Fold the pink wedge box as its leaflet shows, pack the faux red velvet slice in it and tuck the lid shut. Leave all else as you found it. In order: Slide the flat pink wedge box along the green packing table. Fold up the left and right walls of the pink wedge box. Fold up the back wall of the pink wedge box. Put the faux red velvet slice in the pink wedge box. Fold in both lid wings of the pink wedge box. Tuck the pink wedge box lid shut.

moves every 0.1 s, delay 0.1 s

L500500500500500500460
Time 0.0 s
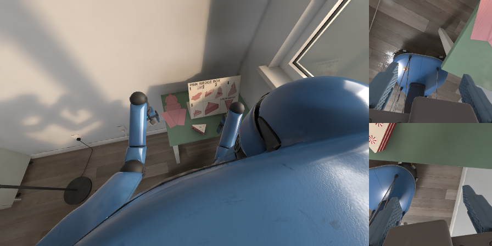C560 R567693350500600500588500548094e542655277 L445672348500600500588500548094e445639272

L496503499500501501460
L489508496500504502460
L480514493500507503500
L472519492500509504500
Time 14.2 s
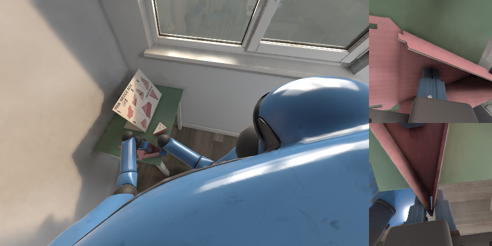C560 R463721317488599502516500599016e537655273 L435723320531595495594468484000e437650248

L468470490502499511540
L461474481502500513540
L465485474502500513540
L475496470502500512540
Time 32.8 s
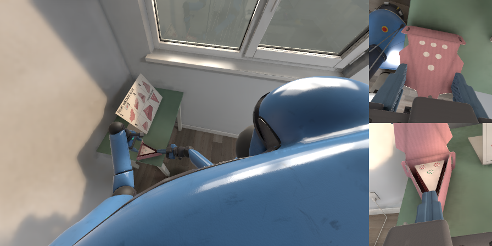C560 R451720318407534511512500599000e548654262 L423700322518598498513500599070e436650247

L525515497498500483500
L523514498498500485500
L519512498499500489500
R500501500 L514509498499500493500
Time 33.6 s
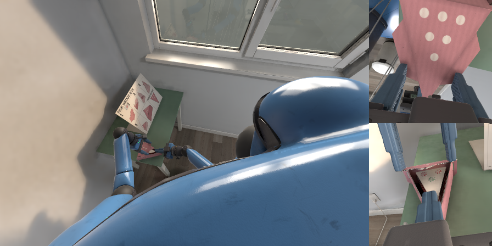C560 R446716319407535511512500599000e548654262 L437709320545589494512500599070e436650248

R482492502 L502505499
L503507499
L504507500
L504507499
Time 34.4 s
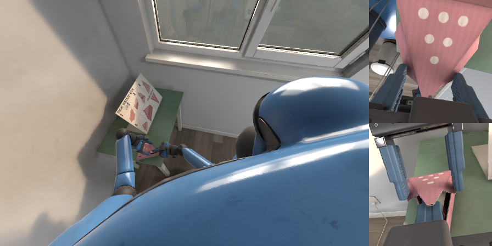C560 R440713319407535511512500599000e546655265 L438712320544589495512500599070e436650247

hold
hold
L501501499
hold
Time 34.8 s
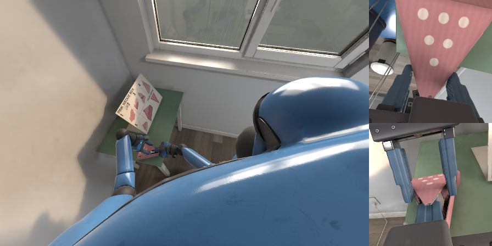C560 R440713319407534511512500599000e546655265 L438712320545589495512500599053e436650247

hold
hold
hold
hold
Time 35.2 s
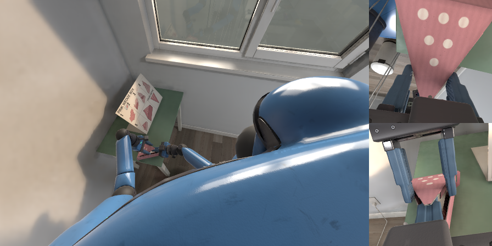C560 R440713319407534511512500599000e546655265 L439712320545589495512500599052e436650247

hold
hold
hold
hold
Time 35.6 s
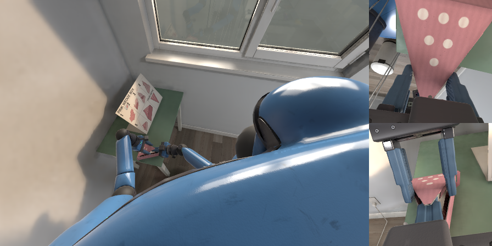C560 R440713319407534511512500599000e546655265 L439712320545589495512500599052e436650247

hold
R514500499
R529499497 L500501500500500501500
R537497495 L501502500500500503500
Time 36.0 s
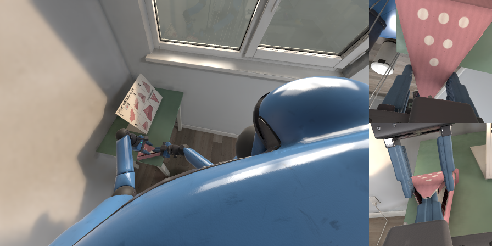C560 R442713319407534511512500599000e548654263 L439712320545589495512500599052e436650247

R536494495 L503505499501500506500
R525493496 L504509499501500511500
R511493498 L504512499502500516500
R500495500 L503514500502500517500
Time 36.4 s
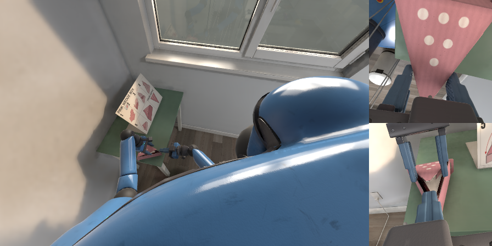C560 R457710317407534512512500599000e552652254 L440716320533594496513500599052e438651245

R494498501 L502513500502500516500
R488500502 L501510500502500512500
R484501502 L500507500502500508500
R482503502 L500503501501500504500
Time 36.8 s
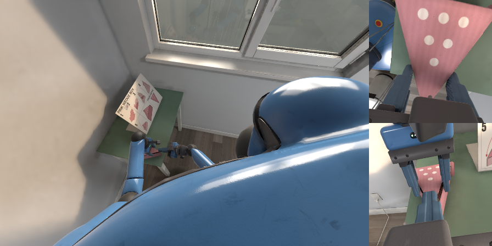C560 R454710318407534511512500599000e552653254 L440721319512599499512500599052e442652241

R482506502 L500501500500500502516
R488507502 L500500500
R496507501
R500507500
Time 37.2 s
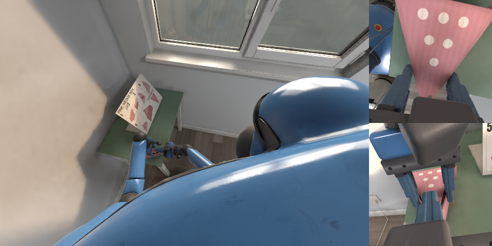C560 R448712319407534511512500599000e550654260 L441721319509600499513500599060e443652241

R501507500
R501508500
R500508500
R500509500
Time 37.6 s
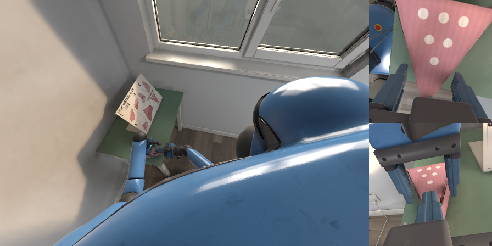C560 R447716319407534511512500599000e549654261 L440721319509600499513500599068e443652241

R500509500
R500507500 L500498500
R500505499 L500496500
hold
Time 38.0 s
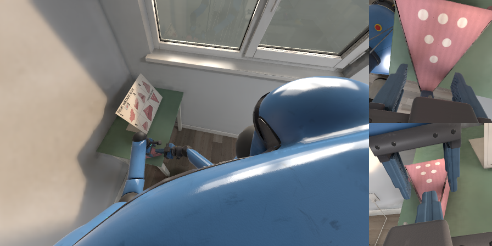C560 R447719319407534511512500599000e547654263 L441721319509600499513500599068e443652241

hold
hold
R500495500 L499491499500500500514
R502489500500500499540 L497481497501500501526
R510488499500500498540 L493471494503500503500
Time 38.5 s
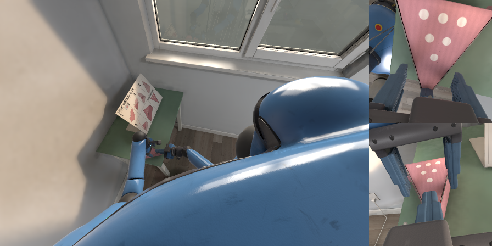C560 R448718318407534511512500599000e548654262 L440719319509600499513500599068e443652240

R521490497500500495540 L490464491504500504500
R535492495499500492540 L490463491504500503500
R545493494498500490540 L491467492504499503500
R547493494499501489540 L492475493503499503500
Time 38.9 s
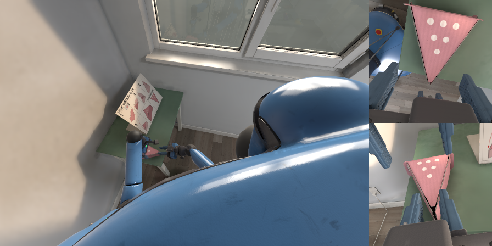C560 R454714318409540511512500599027e553652254 L437706316505600504513495599094e444654234

R543494495499501490540 L494482496502500502500
R533496496499500492530 L496490498
R523498497499500494500
R512499499499500496500
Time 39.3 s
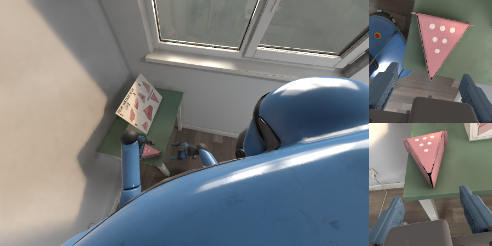C560 R474711315416554511513500599085e552649241 L434696314501600509512491599094e443654232

R504500500
hold
hold
hold
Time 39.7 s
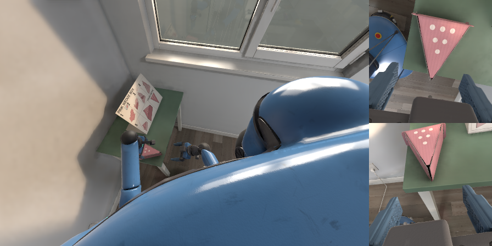C560 R479711315419558510513500599093e551648238 L434696314501600508512492599094e444654232

hold
hold
hold
hold
